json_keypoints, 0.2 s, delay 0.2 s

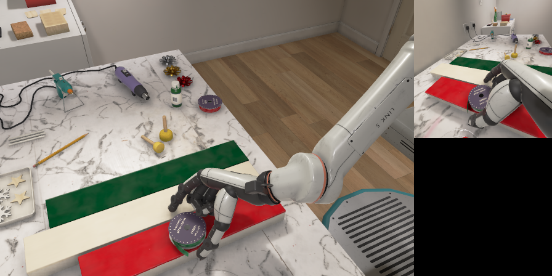R 87 827 59, -6 65 -76, 99 10 1, 76, tips 21 0 177, 21 133 178, 9 62 106, -14 57 93, -31 57 83. Camera -333 972 702, 68 -31 -66, -41 -91 0
{"arm": {"points": [94.1, 748.9, 150.0, 39.1, 821.6, 58.6, 134.2, 831.6, 59.3], "thumb": [21.0, 0.4, 176.8], "index": [21.3, 132.6, 178.0], "middle": [8.6, 62.0, 105.5], "ring": [-13.9, 57.1, 93.5], "little": [-31.0, 56.7, 83.1]}}

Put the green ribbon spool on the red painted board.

{"arm": {"points": [96.6, 729.5, 196.9, 41.6, 802.2, 105.4, 136.6, 812.2, 106.2], "thumb": [21.1, 1.1, 176.5], "index": [21.3, 131.7, 178.0], "middle": [8.7, 62.0, 105.6], "ring": [-14.0, 57.2, 93.4], "little": [-30.1, 55.8, 83.8]}}
